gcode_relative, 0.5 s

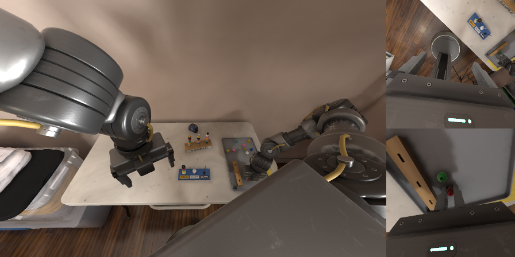R 238 -465 19, 0 0 -100, -55 -84 0, 15. L 317 -10 430, 0 0 -100, 0 -100 0, 110. Base. Camera 120 -38 780, 60 -32 -73, -47 -88 0

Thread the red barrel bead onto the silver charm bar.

T1 G91 G1 X21.7 Y31.2 Z61.4 A0.0 B0.0 C0.0 S0.0
